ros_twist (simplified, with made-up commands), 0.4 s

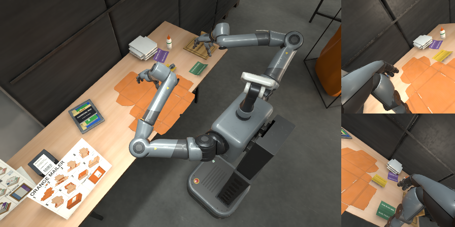R 522 -308 1200, 0 0 -100, 100 0 0, 96, tips 17 -13 122, 29 106 123, 6 107 125, -18 107 121. L 542 118 1252, 0 -1 -100, -100 0 0, 96, tips 17 13 122, 29 -106 123, 6 -107 125, -18 -107 121. Base. Camera -97 591 2237, 37 -35 -86, -73 -68 -4

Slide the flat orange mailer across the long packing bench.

right_twist: {linear: {x: -0.001, y: -0.002, z: 0.000}, angular: {x: 0.00, y: 0.00, z: 0.00}}
right_gripper: {position: 0.096}
right_thumb: {thumb_x: 0.000, thumb_y: 0.000, thumb_z: 0.000}
right_index: {index_x: 0.000, index_y: 0.000, index_z: 0.000}
right_middle: {middle_x: 0.000, middle_y: 0.000, middle_z: 0.000}
right_ring: {ring_x: 0.000, ring_y: 0.000, ring_z: 0.000}
left_twist: {linear: {x: -0.001, y: -0.002, z: -0.001}, angular: {x: 0.00, y: 0.00, z: 0.00}}
left_gripper: {position: 0.096}
left_thumb: {thumb_x: 0.000, thumb_y: 0.000, thumb_z: 0.000}
left_index: {index_x: 0.000, index_y: 0.000, index_z: 0.000}
left_middle: {middle_x: 0.000, middle_y: 0.000, middle_z: 0.000}
left_ring: {ring_x: 0.000, ring_y: 0.000, ring_z: 0.000}
cmd_vel: {linear: {x: 0.000, y: 0.000}, angular: {z: 0.264}}
